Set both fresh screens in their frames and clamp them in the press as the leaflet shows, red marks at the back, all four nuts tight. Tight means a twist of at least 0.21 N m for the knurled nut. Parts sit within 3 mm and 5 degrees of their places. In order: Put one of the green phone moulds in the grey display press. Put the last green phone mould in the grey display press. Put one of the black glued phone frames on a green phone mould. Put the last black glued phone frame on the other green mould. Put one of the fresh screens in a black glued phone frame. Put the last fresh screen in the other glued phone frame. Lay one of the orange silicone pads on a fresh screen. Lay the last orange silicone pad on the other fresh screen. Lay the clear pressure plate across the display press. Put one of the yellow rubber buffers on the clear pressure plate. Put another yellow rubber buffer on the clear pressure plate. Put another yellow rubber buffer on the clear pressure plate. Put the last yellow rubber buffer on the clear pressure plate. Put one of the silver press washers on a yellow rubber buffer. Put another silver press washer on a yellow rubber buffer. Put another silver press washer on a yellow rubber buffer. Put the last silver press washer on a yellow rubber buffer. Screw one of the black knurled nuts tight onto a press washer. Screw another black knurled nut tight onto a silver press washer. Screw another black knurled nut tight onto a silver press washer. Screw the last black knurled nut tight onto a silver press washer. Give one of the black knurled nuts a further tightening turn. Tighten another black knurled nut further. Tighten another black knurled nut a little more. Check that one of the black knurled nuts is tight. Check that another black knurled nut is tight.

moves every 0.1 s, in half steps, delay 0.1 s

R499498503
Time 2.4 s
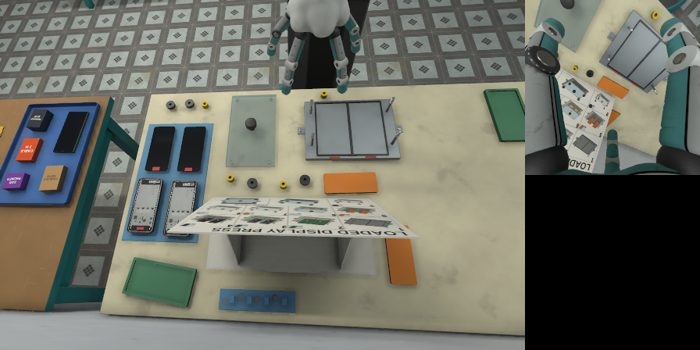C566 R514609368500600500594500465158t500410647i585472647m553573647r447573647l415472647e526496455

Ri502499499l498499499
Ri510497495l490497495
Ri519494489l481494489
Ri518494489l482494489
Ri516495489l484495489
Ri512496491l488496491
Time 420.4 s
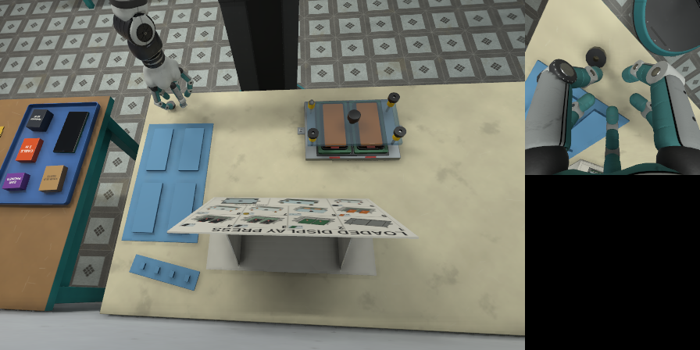C566 R411670399500600500598500478050t500467647i531490647m519526646r480526647l469490647e438516432

R469520510
R487512505
hold
hold
hold
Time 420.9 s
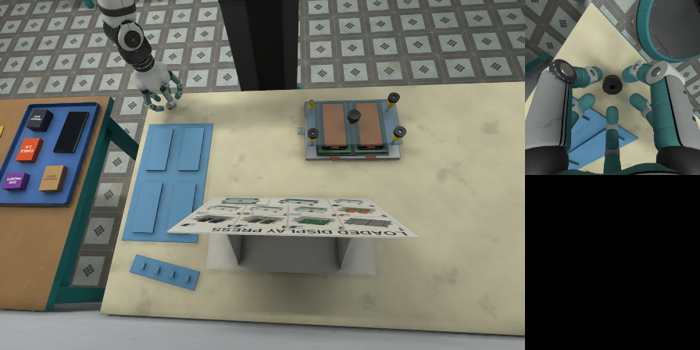C566 R405674401500600500598500479050t500467647i531490647m519526646r480526647l469490647e434519431

hold
hold
R503498501
hold
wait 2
R500508500
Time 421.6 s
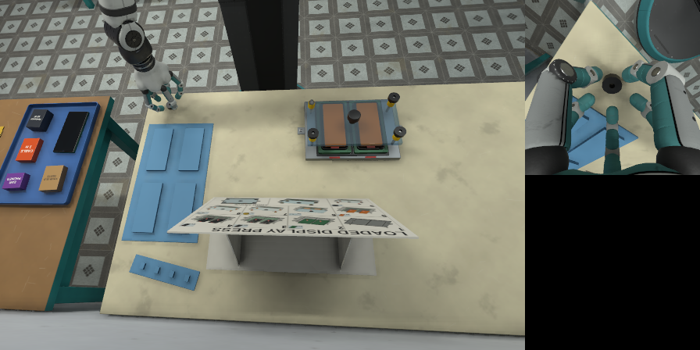C566 R405674401500600500598500479050t500467647i531490647m519526646r480526647l469490647e434518431

R500516500
R501520502
R501520502
R501516502
R501512502
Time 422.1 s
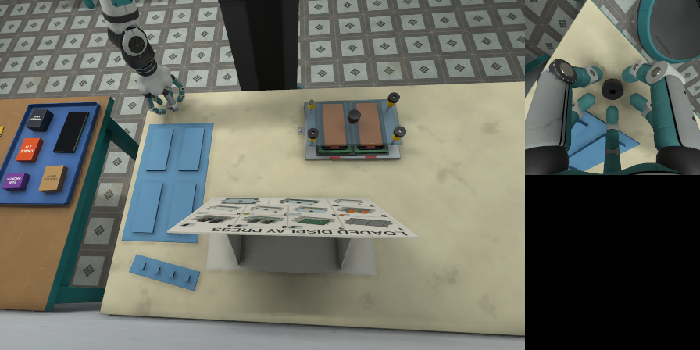C566 R405679400500600500598500479050t500467647i531490647m519526646r480526647l469490647e432522428

hold
hold
hold
Rt500504500i497501500m498498500r503497500l504501500
Rt500508500i494502500m496495500r505494500l507502500
Rt500510500i491503500m494492500r506492500l510503500
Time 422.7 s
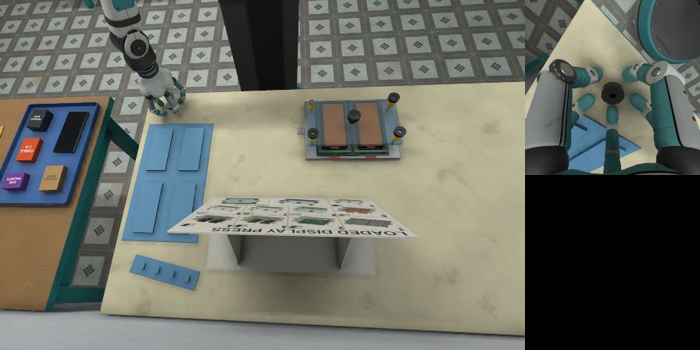C566 R405680400500600500598500479044t500470647i529491647m518525646r482524647l471491647e432523428

Rt500511500i489504500m494491500r507491500l511504500
Rt500504500i494502500m496495500r502497500l506502500
Rt500505498i494502497m497495497r504494497l506502497
Rt500508496i490503495m494491495r507490494l510503495
Rt500512494i486504492m492488492r510486491l514505492
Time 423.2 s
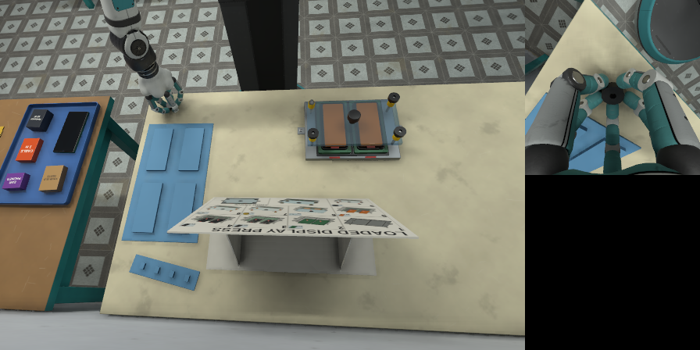C566 R405680400500600500598500479027t500479647i520494646m512517646r487517646l481494646e432523428

hold
Ri488504494r508488493
Rm493490494
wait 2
R507488501500498500500
R516476500500494500500
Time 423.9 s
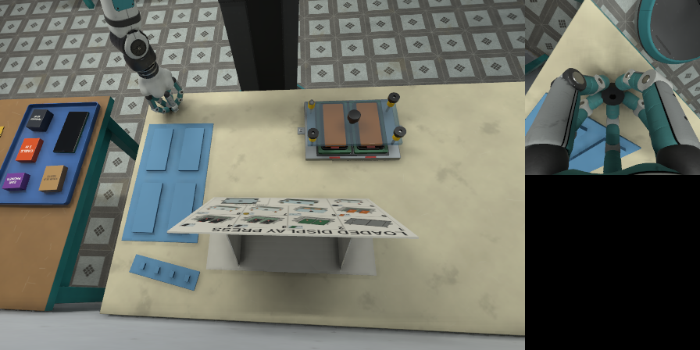C566 R405680400500600500598500479024t500480646i519494645m512517645r489516646l482494646e432522428

R533470498500488500500
R550468496500482500500
R566468492500476500500
R580468489500472500500
R589470489499468498500
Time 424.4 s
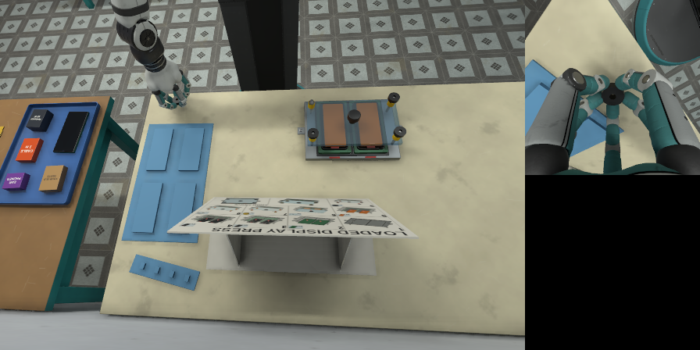C566 R420671398499600500600501498024t500480646i519494645m512517645r489516646l482494646e444514430

R594472489499466498500
R596474489500466500500
R598476489500466500500
R598478489499466498500
R598480489501466497500m494489494r507487493l512504494
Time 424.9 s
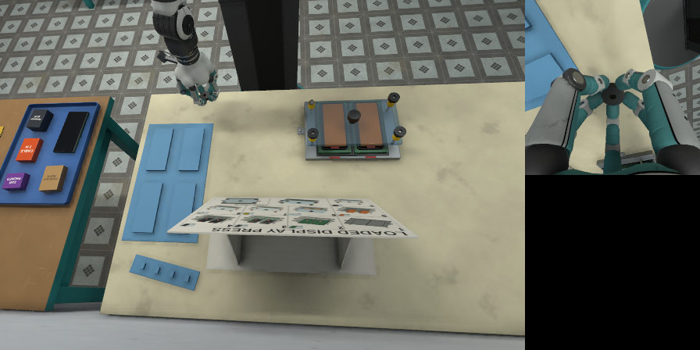C566 R444665395499600500596501527024t500480646i519494645m512517645r489517646l482494646e461507431

R598482489501466497500
R597482487499464498500
R598484489499464498500
R598484489501466497500
R598486489501466497500
